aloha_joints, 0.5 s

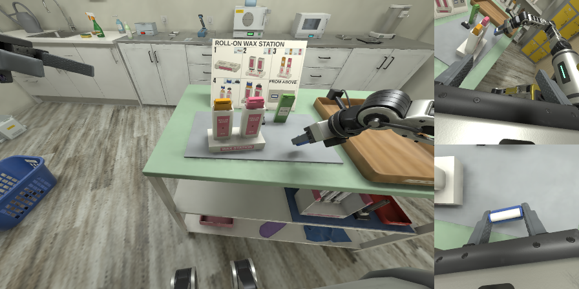R joints 70 87 -77 124 -111 57 31, 434 -337 70, 52 11 -85, 21 -98 0, 51. L joints 53 54 -13 100 -48 90 -19, 396 203 323, -2 -94 -33, -93 -10 34, 110. Torso joints 379. Camera 120 -10 404, 69 -8 -72, -12 -99 0
[0.917, 0.947, -0.225, 1.742, -0.839, 1.567, -0.338, 1.00, 1.220, 1.510, -1.342, 2.162, -1.930, 0.987, 0.540, 0.46, 0.379]

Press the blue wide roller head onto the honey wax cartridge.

[0.918, 0.947, -0.225, 1.742, -0.839, 1.567, -0.338, 1.00, 1.472, 1.233, -1.318, 2.275, -1.928, 1.363, 0.917, 0.37, 0.379]
